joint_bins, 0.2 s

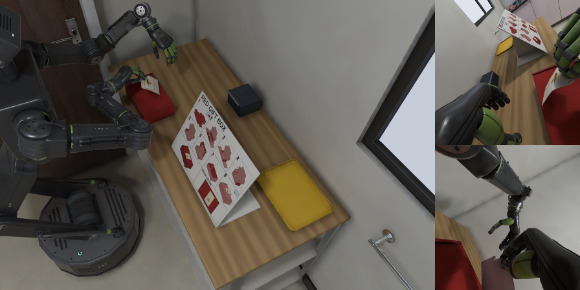R joints 70 7 -101 115 -21 -89 71, 454 122 167, 80 7 -60, 49 51 71, 0, tips 15 43 124, 21 52 125, 4 54 125, -12 48 121, -27 51 109. L joints 58 20 -14 70 63 -99 -46, 591 194 173, 2 -7 -100, -40 91 -7, 60, tips 15 -9 124, 21 -84 125, 4 -85 125, -13 -85 121, -28 -87 109. Torso joints 394. Base. Camera 224 -1043 1188, 29 54 -79, 90 -44 3

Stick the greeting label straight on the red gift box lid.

141 134 123 133 139 143 115 0 128 128 128 128 128 128 128 128 128 128 128 128 128 128 128 128 128 128 128 128 128 128 160 128 128 128 128 128 128 128 128 128 128 128 128 128 128 128 128 128 128 128
